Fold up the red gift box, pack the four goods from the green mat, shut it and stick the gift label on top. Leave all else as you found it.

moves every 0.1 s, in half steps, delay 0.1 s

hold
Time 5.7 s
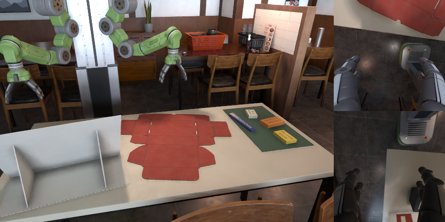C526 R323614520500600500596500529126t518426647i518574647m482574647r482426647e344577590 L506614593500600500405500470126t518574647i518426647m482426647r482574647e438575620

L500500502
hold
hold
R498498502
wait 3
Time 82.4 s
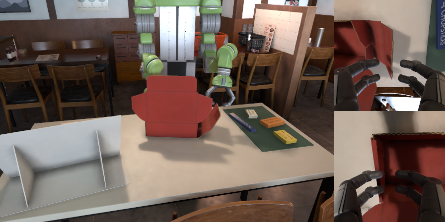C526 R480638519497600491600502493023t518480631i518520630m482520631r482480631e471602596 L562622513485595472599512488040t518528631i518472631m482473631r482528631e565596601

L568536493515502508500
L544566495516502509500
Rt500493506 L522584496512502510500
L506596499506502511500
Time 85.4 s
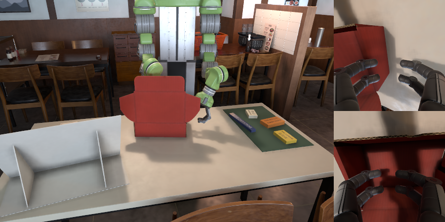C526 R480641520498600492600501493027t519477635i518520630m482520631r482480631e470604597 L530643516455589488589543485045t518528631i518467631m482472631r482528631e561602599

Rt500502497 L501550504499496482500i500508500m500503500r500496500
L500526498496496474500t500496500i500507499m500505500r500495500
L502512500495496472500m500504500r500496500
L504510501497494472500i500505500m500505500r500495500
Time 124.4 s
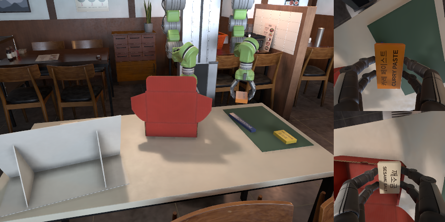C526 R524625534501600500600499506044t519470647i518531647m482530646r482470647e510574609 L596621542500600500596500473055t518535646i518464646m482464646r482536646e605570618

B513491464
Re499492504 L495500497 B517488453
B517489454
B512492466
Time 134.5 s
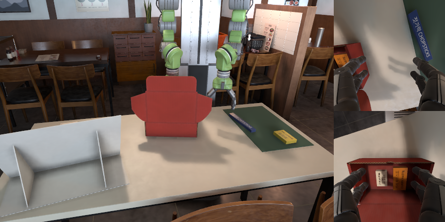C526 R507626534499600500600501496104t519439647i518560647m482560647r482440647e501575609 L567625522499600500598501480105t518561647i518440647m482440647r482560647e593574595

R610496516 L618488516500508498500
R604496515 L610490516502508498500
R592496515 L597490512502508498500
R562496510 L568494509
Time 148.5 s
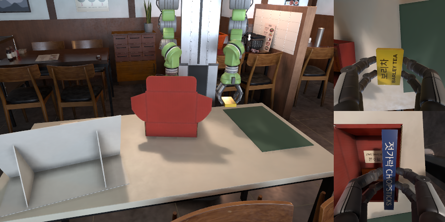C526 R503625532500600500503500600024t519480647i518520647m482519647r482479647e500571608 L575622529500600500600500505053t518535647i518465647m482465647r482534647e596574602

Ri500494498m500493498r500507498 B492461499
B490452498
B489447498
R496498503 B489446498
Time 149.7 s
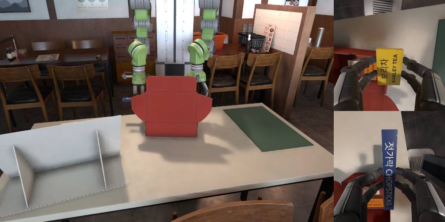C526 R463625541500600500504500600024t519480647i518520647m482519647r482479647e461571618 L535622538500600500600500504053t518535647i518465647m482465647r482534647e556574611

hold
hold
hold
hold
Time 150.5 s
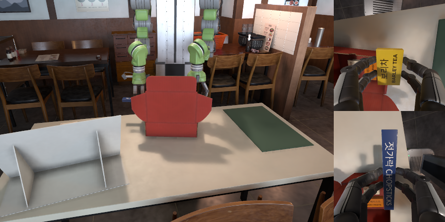C526 R462625541500600500504500600024t519480647i518520647m482519647r482479647e461571618 L534622538500600500600500504053t518535647i518466647m482466647r482534647e556574611

R444508457500502500500 L400514438500510500500
R444508457 L398516438498508502500
R449506462 L407514443498508502500
R458504469 L421510453498508502500
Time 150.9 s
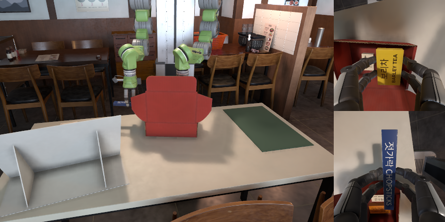C526 R451627532500600501505499600024t519480647i518520647m482519647r482479647e459571610 L514626525500600501600500498053t518535647i518466647m482466647r482534647e548573596

R474500480498502500500 L446504469
R486500490 L471502485498502502500
hold
L498498500
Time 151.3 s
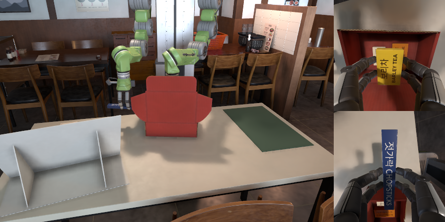C526 R445628528500600500506500600024t519480647i518520647m482519647r482479647e457570604 L504628519500600501600500495053t518535647i518466646m482466647r482534647e540571587

hold
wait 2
L502498502
hold
L505498503
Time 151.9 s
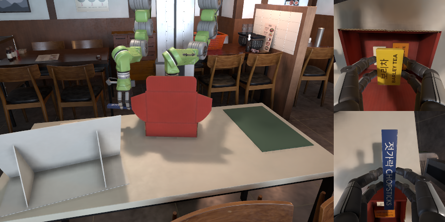C526 R445628528500600500506500600024t519480647i518520647m482519647r482479647e457570604 L504628519500600500600500495053t518535647i518466647m482466647r482534647e540571587

hold
hold
hold
L502530498
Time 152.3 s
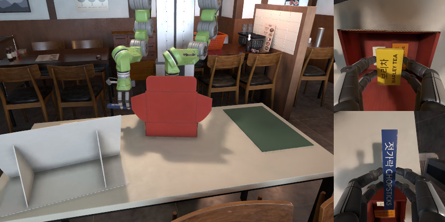C526 R445627528500600500506500600024t519480647i518520647m482519647r482479647e457570604 L504628519500600500600500495053t518535647i518466647m482466647r482534647e540571587

L501564494
L501580494
L501576494498500498500
L502560498
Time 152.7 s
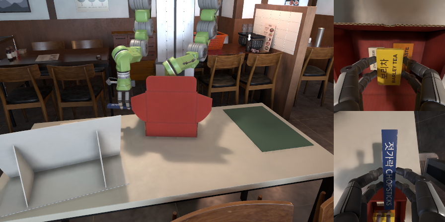C526 R445628528500600500506500600024t519480647i518520647m482519647r482479647e457570604 L504640517500600501600500495053t518535647i518466647m482466647r482534647e540573586

L502540502t500497499i500504499m500505499r500496499
L503520504t500499500i500501500m500502500r500498500
Lt500501500i500499500m500499500r500501500
Li500499500m500498500r500501500
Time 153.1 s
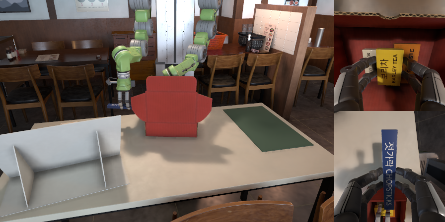C526 R445627528500600500506500600024t519480647i518520647m482519647r482479647e457570604 L504648517501600500600499495054t518535647i518465646m482465647r482535646e539574585

Lt500502500i500498500m500498500r500502500
Lt500503500i500497500m500497500r500503500
Lt500506500i500494500m500494500r500506500
Li500495500m500495500r500507500
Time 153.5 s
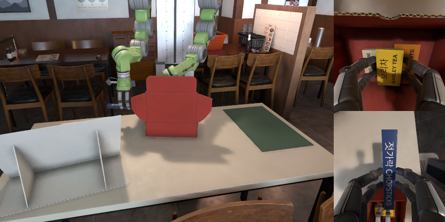C526 R445628528500600500506500600024t519480647i518520647m482519647r482479647e457570604 L504648517501600500600499495059t518538647i518463647m482463647r482537646e539574585

Lr500506500
Lt500501500r500503500
Lr500500501
Lr500499500
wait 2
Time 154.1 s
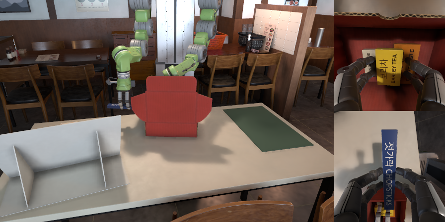C526 R445628528500600500506500600024t519480647i518520647m482519647r482479647e457570604 L504648517501600500600499495067t518542647i518459646m482458647r482542647e540574585

L500466502
L500432502
L500416502
R509498503 L509422505
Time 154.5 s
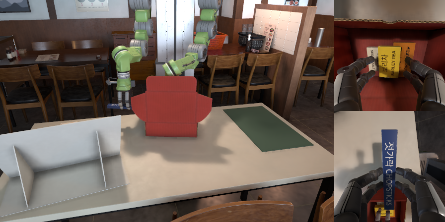C526 R445628528500600500506500600024t519480647i518520647m482519647r482479647e457570604 L504639517500600499600500495067t518542647i518459646m482458647r482542647e540574586

R548498496 L548446506
R591498489 L593476511
R613498485 L616492515
R617498486500498500500 L620494514
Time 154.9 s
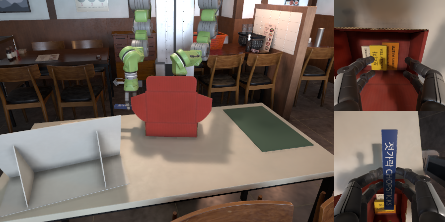C526 R457628526500600500506500600024t519480647i518520647m482519647r482479647e459571604 L516630518500600499600500495067t518542647i518459646m482458647r482542647e544573589

R617498486 L620494514
R615498487 L616494515e537498526
R613498487 L614494513e534494523
R611498485 L614494513
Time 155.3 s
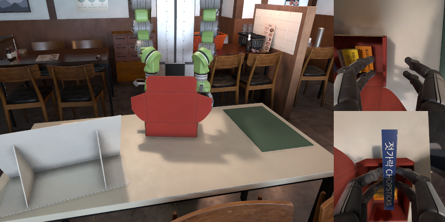C526 R482628523499600500505500600024t519480647i518520647m482519647r482479647e465570599 L541628521500600499600500495067t518542647i518459646m482458647r482542647e554575596

R605504486 L608496514
R595516486 L595496512
R559548490 L560496508
R521574494 L523498504
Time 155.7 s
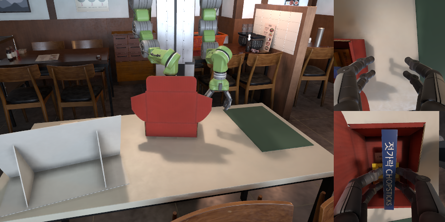C526 R503630519499600500505500600024t519480647i518520647m482519647r482479647e474569592 L562628523500600499600500495067t518542647i518459646m482458647r482542647e559574600

R498570500
R494546501t500504499i500496499m500495499r500506498
R494520501t500501500i500499500m500498500r500502500
Rt500499500i500501500m500501500r500499500
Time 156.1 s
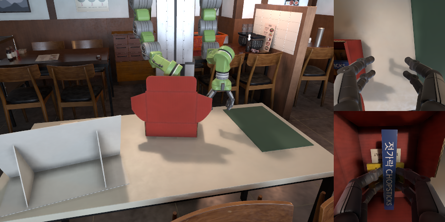C526 R504643519500600501505499600024t519480647i518521647m482519647r482479647e475571590 L563628523500600500600500494067t518542647i518459646m482458647r482542647e560574600

Rt500499500i500501500m500501500r500498500
R498500502500498500500t500498500i500502500m500502500r500498500
Rt500497500i500502500m500502500r500497500
Rt500494500i500505500m500508500r500495500
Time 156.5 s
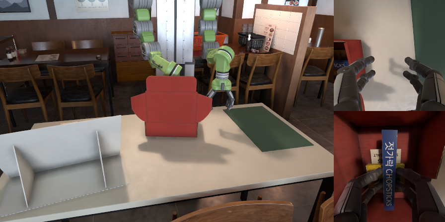C526 R504643519500600500504500600028t519478647i518522647m482521647r482477647e475572590 L564628523500600500600500494067t518542647i518459646m482458647r482542647e560574600

Rm500509499
Rm500509499
Rm500507499
Rm500501500
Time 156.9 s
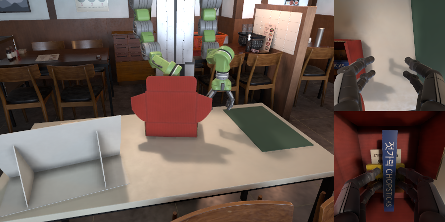C526 R504643519500600500504500600038t519473647i518527647m482529646r482473647e475572590 L563628523501600500600499495067t518542647i518459646m482458647r482542647e560574600

Rm500498500
Rr500499500
hold
hold
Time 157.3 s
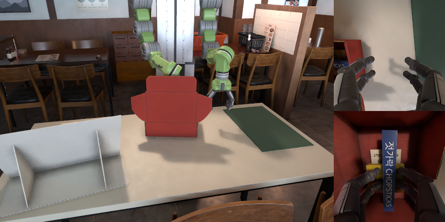C526 R504643519500600500504500600038t519473647i518527647m482528646r482473647e475572590 L563628523500600500600499495067t518542647i518459646m482458647r482542647e560574600

Rr500498500
L498498502
L496498503
hold
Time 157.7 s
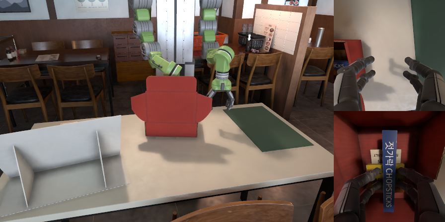C526 R504643519500600500504500600038t519473647i518527647m482528646r482472646e475572590 L563628523500600500600499495067t518542647i518459646m482458647r482542647e560574600

L496498503
hold
hold
R500474502
R500450502
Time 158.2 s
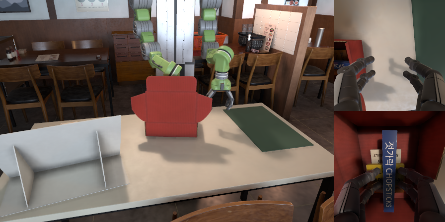C526 R504643519500600500504500600038t519473647i518527647m482528646r482472646e475572590 L563627523501600500600499495067t518542647i518459646m482458647r482542647e560574600

R500436502r500500501
R494442503500502500500t500504499i500496499m500498500r500502500 L498496502500504502500t500497500i500503500m500503500r500497500
R466454504500504498500t500507499i500494499m500492500r500508500 L496490499498524502500t500492500i500508500m500508500r500492500
R436468505499508494500i500495500m500490501r500506500 L491484493495546505500t500488500i500512500m500512500r500488500
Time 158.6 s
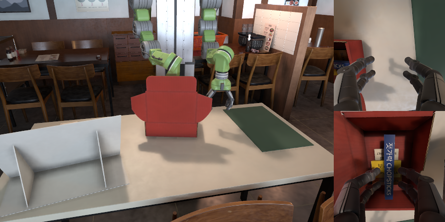C526 R504632519500600500505500600037t519473647i518527647m482528646r482472647e475570591 L563627523500600500600500494067t518541647i518459646m482459647r482541647e560574600

R418476508501510492500t500505500i500496500m500495500r500505500 L486482492493558505500t500488500i500512500m500512500r500488500
R416476508501508492500t500504500i500496500m500495500r500505500 L485480494493562505500t500488500i500512500m500512500r500488500
R418478508499508494500t500503499i500495498m500495498r500506498 L487480494493562505500t500488500i500512500m500513500r500488500
R420478505499510494500t500510496i500485495m500484494r500516494 L489482494495560505500t500497499i500504499m500504499r500496499
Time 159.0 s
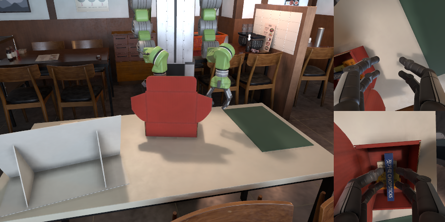C526 R489626520506600499511500599024t519481646i518521646m482520647r482478647e468570595 L561624521496600496590502456040t518527647i518472647m482472647r482529647e560572600

R422476505499510494500t500501500i500499500m500498500r500502500 L489482494495560505500t500489496i500516495m500516494r500484495
R422476507499510494500t500505499i500493498m500493498r500507498 L488480492493560505500t500497500i500503500m500504500r500496500
R420478507499510494500t500495502i500506503m500508503r500494503 L488480492493560505500t500495499i500507498m500508498r500492498
R420476505501508492500 L488480492495560505500t500488496i500517494m500518494r500483494
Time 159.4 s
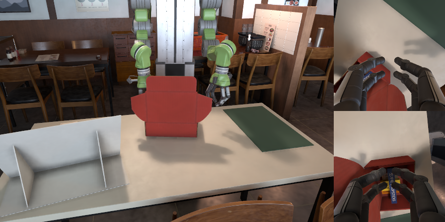C526 R472621521511599497518501598012t519486645i518514645m482512645r482487645e462570599 L558620519490599495562502422016t518517644i518484644m482485644r482516644e560570599

R423474501499508492500 L492478487495560505500t500500501i500501500m500501500r500499500
R427472490499508494500t500498501r500497501 L494474477495560507500t500494498i500509497m500509497r500491497
R441464461501496492500 L500466451498550511500t500508504i500489505m500488505r500511505
R452456433504482487500 L508458426500538512500
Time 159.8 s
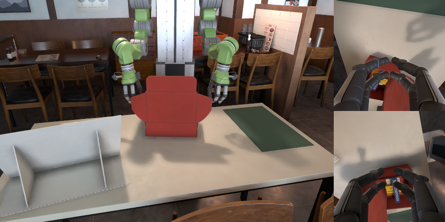C526 R456616521516599496524500597019t519482646i518518646m482518646r482483646e457568599 L556616516484599497523501403006t518513645i518491643m482491643r482510643e561566594

R465454415504476487500 L516456412502530514500
R473456415502476489500 L516456412502524512500m500496501r500504501
R484468440501484492500 L512466437501516508500t500501500
R491478469499490494500 L507478468499510504500
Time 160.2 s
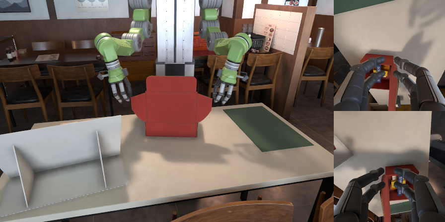C526 R448607505525597502509496600020t519482647i518518647m482518646r482482647e450557579 L558607499475597504499504400019t518518647i518483646m482482647r482518647e565555573

R497488494 L503488495498504502500
L501492506
R501496506
hold
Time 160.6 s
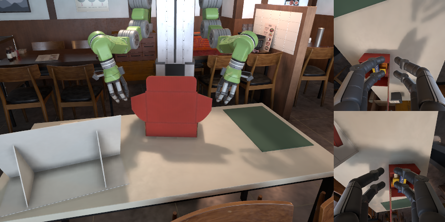C526 R447605500528596503504496600020t519482647i518518647m482518646r482482647e448553574 L559604495473596505494504400020t518518647i518482647m482482647r482518647e566551568

hold
L500500498
R500502500
hold
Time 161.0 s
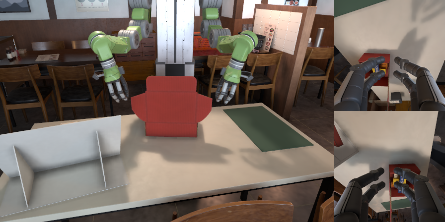C526 R447605500528596503505496600020t519482647i518518647m482518646r482482647e448553573 L558605494473596505495504400020t518518647i518482647m482482647r482518647e566551568

hold
R501498504
hold
hold
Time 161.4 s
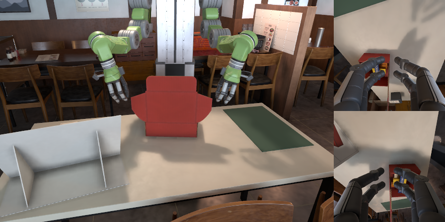C526 R447605500528596502505496600020t519482647i518518647m482518646r482482647e448553573 L558604495473596505495503400020t518518647i518482647m482482647r482518647e566552568

R538502498504496510500t500501500i500499500m500499500r500501500 L467504512503498491500t500498499i500502499m500502499r500498499
R576506493505494519500t500505499i500492498m500493498r500508498 L433506522505494481500t500493498i500510497m500510497r500490497
R589506497504496524500t500502500i500498500m500498500r500502500 L420506520502496477500t500498499i500502499m500502499r500498499
R575502501501498520500t500503499i500496499m500496499r500504499 L429502510501500482500t500495498i500508497m500508497r500492497
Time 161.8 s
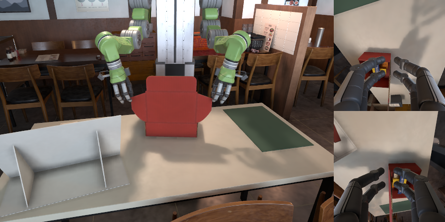C526 R455606499521598505503494600017t519483646i518516646m482517646r482484646e453553572 L552606496479598506497506400016t518516646i518485646m482485646r482516646e561553570

R545500503t500507498i500491497m500491497r500509497 L456502505500500490500t500491497i500512495m500512495r500488495
Rt500513494i500482492m500482492r500518492 L484498503499500496500t500487495i500518492m500519492r500481492
R500498502500500500500t500514494i500480491m500480491r500519491
Rt500511495i500484492m500483492r500515493 Lt500491496i500514494m500513494r500483493
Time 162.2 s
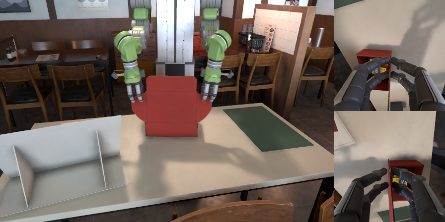C526 R465607499512599506502493600001t519491644i518507644m482509644r482493643e459553572 L543606497488599506498506400000t518509644i518494642m482494642r482509643e555553570

Rt500510496i500486493m500484493 Li500513494r500484493
L499498504500498500500
R499496506500508500500 L499498508500492500500
R500496510500518502500r500515493 L500498512500482500500
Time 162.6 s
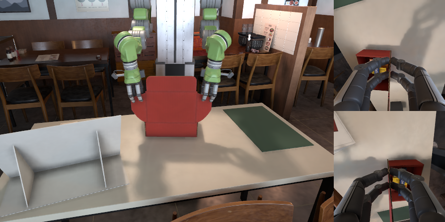C526 R464607499512599506502493600000t519492644i518506643m482508644r482494643e459553572 L543606497488599506498506400000t518508644i518494643m482494643r482508644e555553571

R502496514498526502500 L500498514500474498500
R503496516498532502500 L499498516500468498500
R503498520500542502500 L495496519500458498500
R506496521501552504500 L493496521499450496500
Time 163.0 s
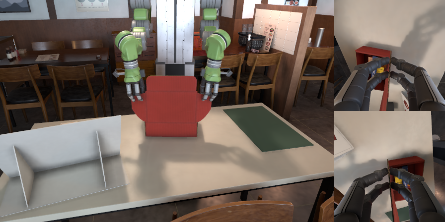C526 R465607501512599504519494598000t519492644i518506643m482508644r482494643e459556575 L542606499488599504515506401000t518509644i518495643m482494643r482508644e555556574

R510496521501554504500 L492498522501446496500
R514498520501556504500 L492498522502444498500
R516498520501556504500 L489498520500444498500
R517498519501556504500 L485498519499444496500
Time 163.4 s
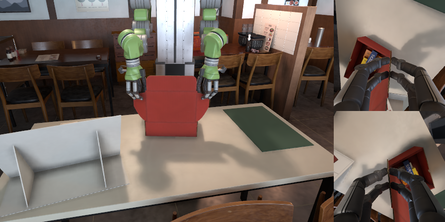C526 R466606504510599499555495583000t519492644i518506643m482508644r482494643e460561580 L541606503490599500551505414000t518509644i518495643m482494643r482507644e555560579

R517496517501554504500 L483496517501444496500
R519498517501554504500 L482496515501446496500
R521498515500556502500 L480498514500446498500
R522498512500556502500 L480498512500444498500
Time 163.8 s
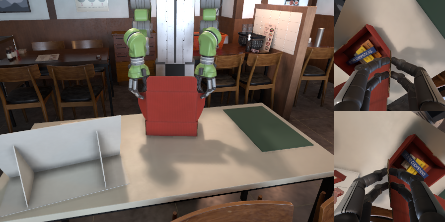C526 R469606507506600496583497555000t519492644i518506643m482507644r482494644e462564584 L538605506493600496581503442000t518509644i518495643m482494643r482508644e553564583

R524498510501554504500 L480498512499444496500
R526498508501554504500 L479498508499444496500
R525498506501556504500i500487494r500516491 L479498506500446498500
R523500506496552503500 L479500508498448498500t500490495i500511495m500514493
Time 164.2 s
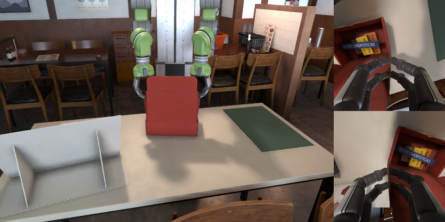C526 R473606509502600494598499518000t519492644i518506643m482507644r482493644e464567586 L534605508498600494598500479000t518509644i518495643m482494643r482508644e551566585

R516508524480532501500 L486508525480468499500e500526551
R510516547462512500500e494558607 L496518547462488500500
R505524564453502500500 L501526563452498502500
R504530562449498500500 L502530560449502500500
